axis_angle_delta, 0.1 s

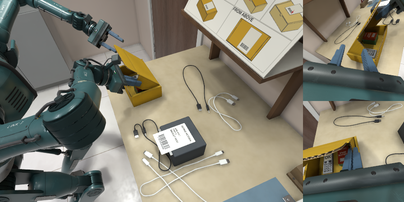R 511 -81 116, 81 -2 -59, -3 -100 -2, 2. L 514 146 151, 54 -77 -34, -78 -31 -54, 44. Base. Camera 371 -609 624, 22 62 -75, 91 -42 -8

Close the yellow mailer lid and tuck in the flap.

right position: 0.0 0.0 -0.2; rotation: 0.07 1.00 0.02 0.7; gripper: 0.0
left position: 0.5 0.3 -0.1; rotation: 0.27 -0.36 -0.89 8.9
base: 0.0 0.0 0.0
